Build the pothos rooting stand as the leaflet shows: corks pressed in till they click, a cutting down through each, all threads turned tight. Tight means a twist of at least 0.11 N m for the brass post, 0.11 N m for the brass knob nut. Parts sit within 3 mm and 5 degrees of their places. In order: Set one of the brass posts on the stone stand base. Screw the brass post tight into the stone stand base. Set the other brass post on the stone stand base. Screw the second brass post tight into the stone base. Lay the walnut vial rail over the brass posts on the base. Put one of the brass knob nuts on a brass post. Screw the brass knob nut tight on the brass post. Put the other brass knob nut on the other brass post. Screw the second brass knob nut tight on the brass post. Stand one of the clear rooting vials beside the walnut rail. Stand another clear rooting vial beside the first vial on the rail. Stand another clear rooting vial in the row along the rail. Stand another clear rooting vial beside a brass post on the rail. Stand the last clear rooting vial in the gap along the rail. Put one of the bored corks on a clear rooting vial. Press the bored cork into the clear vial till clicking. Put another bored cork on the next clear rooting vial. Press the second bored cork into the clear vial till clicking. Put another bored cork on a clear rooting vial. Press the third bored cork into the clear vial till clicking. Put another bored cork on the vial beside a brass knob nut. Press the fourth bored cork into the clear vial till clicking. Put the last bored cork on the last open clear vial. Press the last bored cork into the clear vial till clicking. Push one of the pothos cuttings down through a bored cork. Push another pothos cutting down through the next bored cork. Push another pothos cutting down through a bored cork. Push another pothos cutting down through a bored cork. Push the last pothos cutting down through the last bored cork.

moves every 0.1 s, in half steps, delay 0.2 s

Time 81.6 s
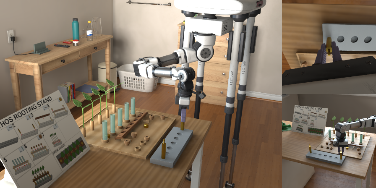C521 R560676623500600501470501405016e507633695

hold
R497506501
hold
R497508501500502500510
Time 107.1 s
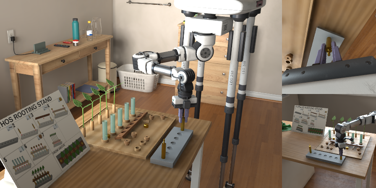C521 R560678623500600501600500502016e506624695

R500500500500614500500e501514503
R502500501500614500500
R502500501500614500500
R503500499500606500500e503516499
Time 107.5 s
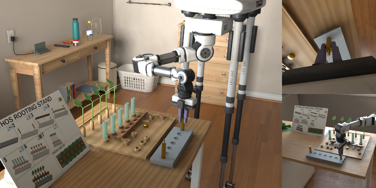C521 R560678623500600501571500430016e506627696

R503500499500594500500
R501500498500568500500
R500500500500536500500
hold
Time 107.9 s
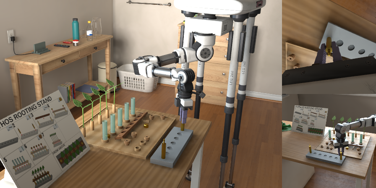C521 R560678623500600501510501400017e507630696

hold
R501500498500500500510
R501500498500500500508
hold
R500500500
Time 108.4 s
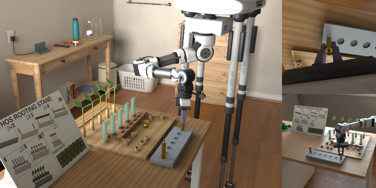C521 R560678623500600501501501400017e507631696

hold
hold
hold
hold
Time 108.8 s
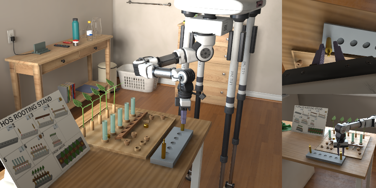C521 R560678623500600501501501400025e507631696

hold
R500482500
R500462500500500500530e493462496
R498440499e491448495
R490430501500498500500e490432501
R465442511500486500500e485430528
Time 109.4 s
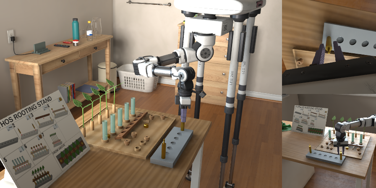C521 R560673623500600501501501400027e506625695

R431466518500470500500e482452554
R399492527500448500500e484490580
R378510532500432500500e486508593
R370524534500424500500e491514593
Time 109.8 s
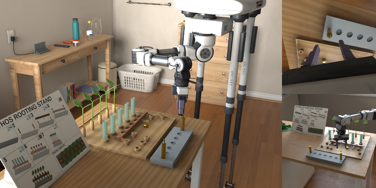C521 R551664625500600500515500401055e503616704

R370534534500420500500e496512580
R370534534501420503500
R373538534501422503500
R381540531499428502500
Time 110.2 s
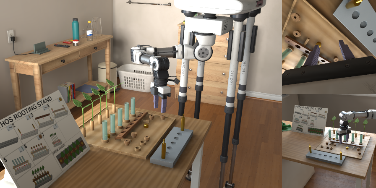C521 R525669632501600500563500423055e502618722

R393544529500438500500e504508539
R425540521501460503500
R458530511501480503500
R483518502
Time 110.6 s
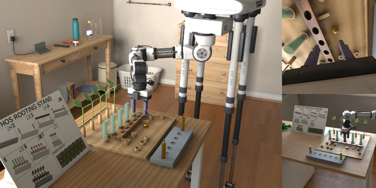C521 R502677638501600500591499459055e503621730

R493508501
hold
hold
R502510501
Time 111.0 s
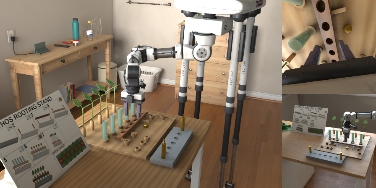C521 R498680639500600500593500464055e503622730

R502522501501500498500
R503538499
R501544498
R500542500
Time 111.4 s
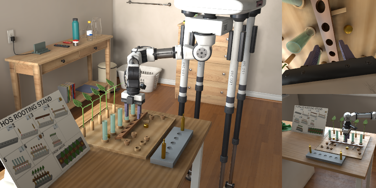C521 R498683639501600501593500464055e503624730

R500532500
R500518500496500491500
R500508500493500480500
R500504500489500474500e506520515
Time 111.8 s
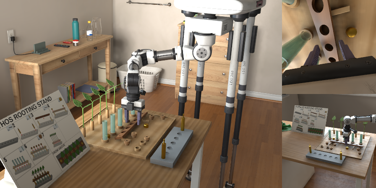C521 R498691639501600501593499464055e504628730

R500502500491500475500
R500502500493500483500
R502502501
hold
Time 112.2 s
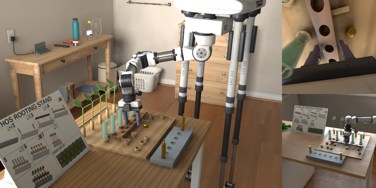C521 R498692639518598495592481464055e505632732

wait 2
R500500500500500500460
R500500500500500500460
R500500500500500500460
hold
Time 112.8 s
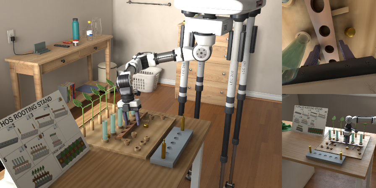C521 R499692639519598494591480464055e505633732

R500500500500500500460
R500500500500500500490
R500500500500500500490
R500500500500500500490
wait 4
R500486500
R501470498
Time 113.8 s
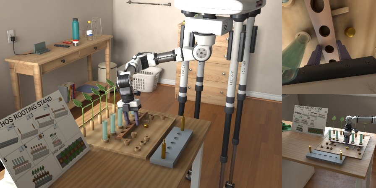C521 R499692639519598494591480464044e505633732

R502450496
R509440491502500501500
R525438470503500506500e489460474
R544444449503500511500e487456448
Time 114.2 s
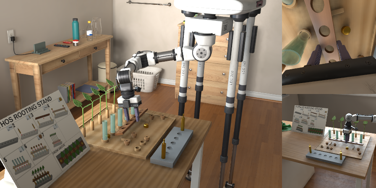C521 R500682638519598494591481464044e504629732

R561448429505500516500e489454428
R568450421506500519500e493452408
R572452416507500520500
R573454415507500520500
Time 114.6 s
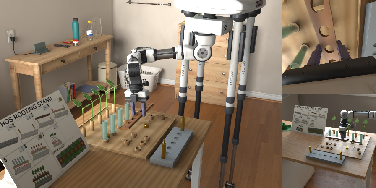C521 R510672626509600498593491464044e502619718

R574456413506500522500
R572460414506500522500
R569468419506500519500e535458385
R562476427505502516500e539462398
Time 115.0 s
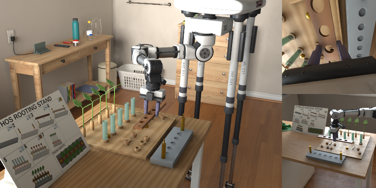C521 R525664608494600503593507464044e505611694

R546492448503500511500
R528506470
R509506487
hold
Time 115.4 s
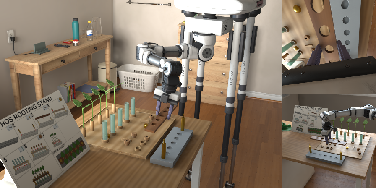C521 R534661597485599506592516464044e511607679

R502500501
hold
R503500499
R512500495
R524500490
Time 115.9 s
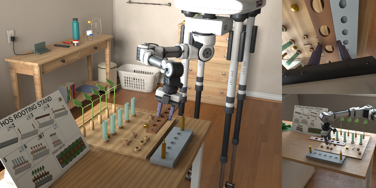C521 R535662596486599506592516464044e511607678

R543500484
R554500479500502500500
R552500480e520494468
R535500485
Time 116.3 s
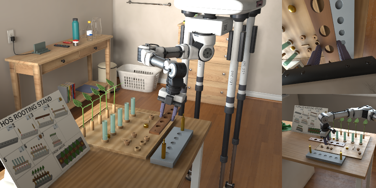C521 R541662594486599506592516464044e514608673

R517506493
R505512498
R500516500
R500516500
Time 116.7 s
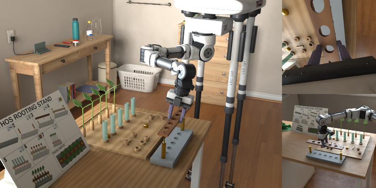C521 R547663592486599506592516463044e516607670

R500518500
R500518500
R500522500
R500526500
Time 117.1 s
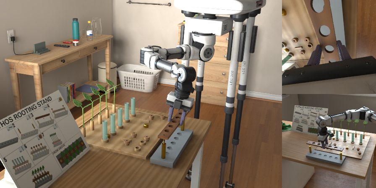C521 R547666592486599506592516463044e516609670

R500528500
R500524500
R500516500
hold
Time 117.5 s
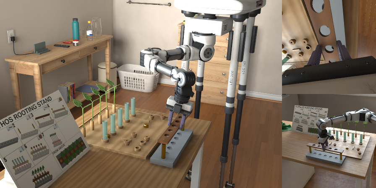C521 R547671592486599506592516463044e516612670

hold
R500502500500500500510
R500502500500500500508
hold
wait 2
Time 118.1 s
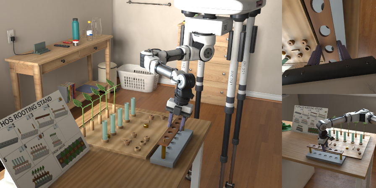C521 R547672592485599506592516463044e516613670

hold
hold
hold
hold
hold
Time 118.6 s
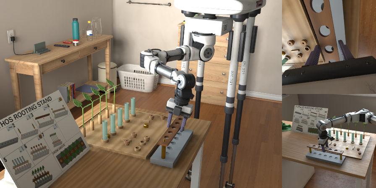C521 R547673592486599506592516463052e516613670

R500482500
R498464504500498500500
R490444515501488498500
R478440532502476496500e478466536
R458460561504456493500e460476574
R440490586504438488482e449494607
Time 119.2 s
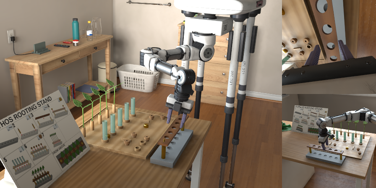C521 R546665593486599506594515468052e514608674

R428524604505424487500e449524625
R424534607504420488500e456528633
R426546608503418490500e468532635
R427554606503420490500e480538634
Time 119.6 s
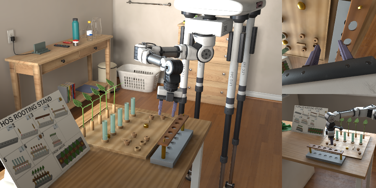C521 R534664611492600503599508512036e504610698

R432556597501426489500e491534627
R441556584500436491500
R459550560500458496500
R477540533501480498500
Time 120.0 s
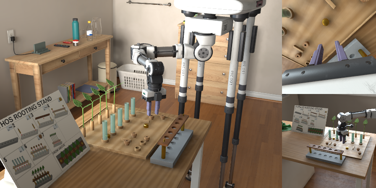C521 R520674632499600501579501561034e502617723

R491524513500494500500
hold
hold
hold
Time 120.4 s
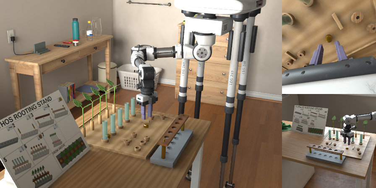C521 R515681638500600500569500572034e503620728

R500508500
R498520499
R497538501
R499548502
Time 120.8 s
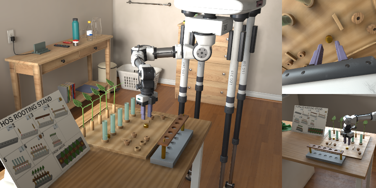C521 R515682638500600500570500572034e503621728

R500544500e502516501
R500532500
R498516499
R500508500
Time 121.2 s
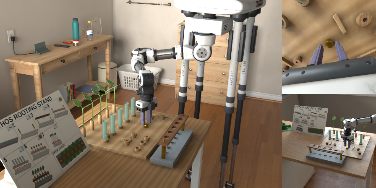C521 R515691638500600500570500572034e503625728

hold
hold
R500500500500500500466
hold
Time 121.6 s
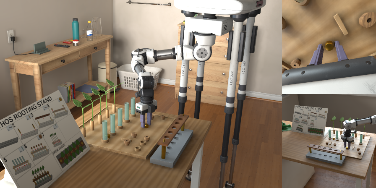C521 R515692638500600500570500572034e503625728

hold
hold
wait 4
R502486496
R504472488500496500500
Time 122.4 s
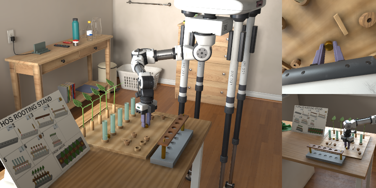C521 R515692638500600500570500572024e503625728

R509458462500482500500
R516452433500466500500
R521450407502442501500
R524448392500422500500e503466393
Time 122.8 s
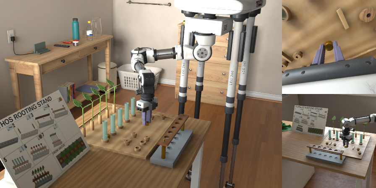C521 R517685631500600500561500580024e502622721

R527448387500410500500e512464386
R528450385499408502500e520464388
R529452384497406501500e528468390
R527454383498406499500
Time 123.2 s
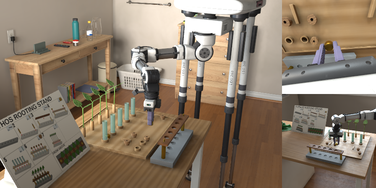C521 R522675609500600501506499600024e504615698

R526454384500406500500
R526456384499406502500
R527458383497406501500
R527460383497410501500e576476393
